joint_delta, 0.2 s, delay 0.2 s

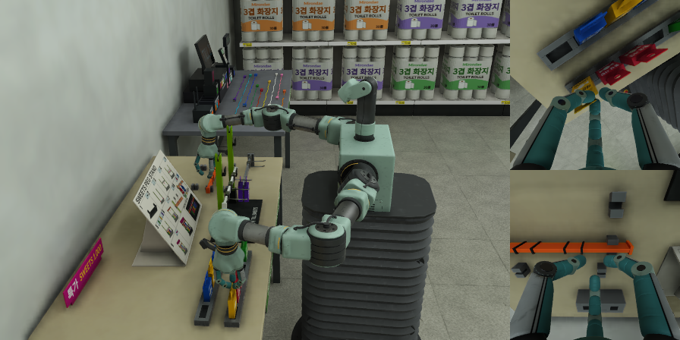R joints 94 28 -107 40 130 -91 -26, 682 -346 75, 11 0 -99, 45 89 5, 32, tips 0 -24 147, 20 12 147, -21 12 146. L joints 122 79 -123 103 -104 98 -97, 404 447 118, 1 -21 -98, 5 -98 21, 7, tips 0 16 147, 6 -5 146, -9 -5 147. Torso joints 263. Base. Camera 118 1583 1052, 16 -89 -44, -99 -16 -3

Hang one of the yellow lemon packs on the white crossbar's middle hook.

R500500500501500500500501t500500500i500500500m500500500 L498417530438535522505497i496501498m503500499 B500500500
